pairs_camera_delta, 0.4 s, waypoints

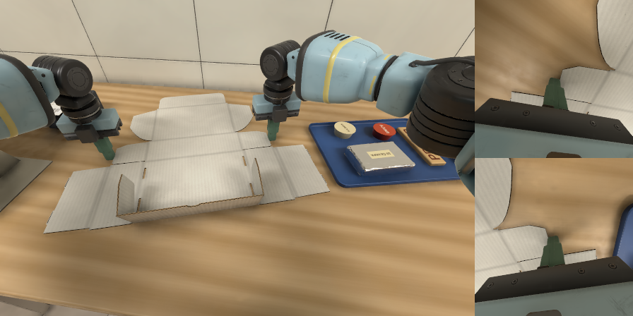R 98 -64 613, 2 70 71, 99 -13 11, 0. L -333 -9 560, 0 70 71, 99 -12 12, 0. Base. Head -10 45. Camera 1202, 0 -71 -71

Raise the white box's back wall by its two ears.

R: position x=-6 y=-16 z=-18 rotation rx=+0.0 ry=-0.3 rz=+0.1 | L: position x=+6 y=-18 z=-16 rotation rx=+0.1 ry=+0.3 rz=-0.1 | base forward=+0 left=+0 turn_left=+0.0
